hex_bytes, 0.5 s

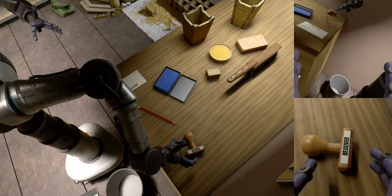R 67 573 101, 68 69 24, 46 -15 -88, 56, tips 0 -34 96, 8 33 97, -8 33 97. L -445 473 544, 68 19 -70, -63 -33 -70, 83, tips 0 50 96, 8 -49 97, -8 -49 97. Camera 628, -9 89 45, 99 10 0

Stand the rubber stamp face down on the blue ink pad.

8A87B27BF8D358546251F800800800800800800800800800800800800800800800000800800800800800800800800800
